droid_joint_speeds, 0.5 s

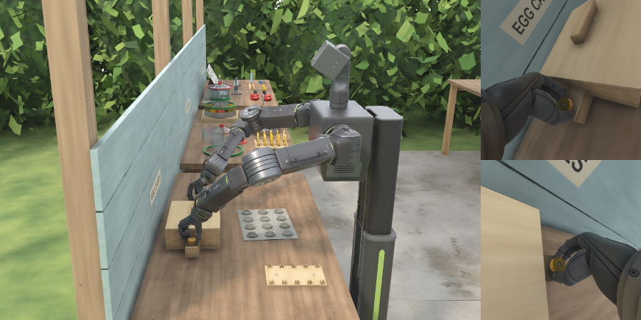R joints 80 38 -110 95 40 -74 111, 564 -215 60, 0 0 -100, 80 -60 0, 25, tips 10 20 104, 20 57 105, 4 58 105, -8 34 53, -18 33 47. L joints 92 34 -128 92 54 -23 52, 562 119 61, -1 1 -100, -82 58 1, 26, tips 15 -19 104, 19 -57 105, 5 -57 105, -8 -34 53, -18 -33 48. Torso joints 786. Base. Camera 437 1704 882, -3 -95 -32, -100 3 0

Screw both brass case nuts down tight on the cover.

[0.36, 0.26, -0.54, -0.05, 0.31, 1.61, -1.75, 0.65, 0.003, -0.006, 0.000, 0.000, 0.006, 0.000, 0.003, 0.003, 0.000, 0.000, 0.000, 0.004, 0.000, 0.000, 0.004, -0.36, -0.26, 0.51, 0.00, -0.36, -1.59, 1.72, 0.67, -0.002, 0.000, 0.000, 0.000, -0.004, 0.000, 0.000, -0.004, 0.000, 0.000, 0.000, 0.005, 0.002, 0.000, 0.004, 0.000, 0.000, 0.000, 0.000]
